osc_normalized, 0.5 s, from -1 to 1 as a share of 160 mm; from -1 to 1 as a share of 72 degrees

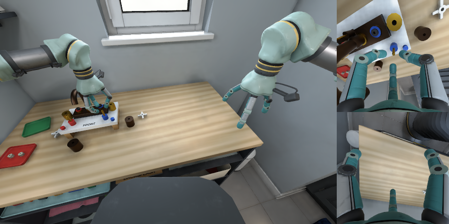R 439 -282 202, 0 0 -100, 0 100 0, 142, tips 0 -82 147, 71 41 147, -71 41 147. L 532 307 144, -1 3 -100, 35 -93 -4, 34, tips 0 25 146, 21 -12 146, -22 -12 146. Base. Camera 109 -1 510, 72 -1 -69, -1 -100 0

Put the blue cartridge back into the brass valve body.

[0.000, 0.000, 0.000, 0.000, 0.000, 0.000, -1.00, 0.000, 0.000, 0.000, 0.000, 0.000, 0.000, 0.000, 0.000, 0.000, 0.000, -0.008, -0.086, 0.000, 0.000, 0.000, 0.53, 0.000, 0.000, 0.000, 0.000, 0.000, 0.000, 0.000, 0.000, 0.000, 0.000, 0.000, 0.000]
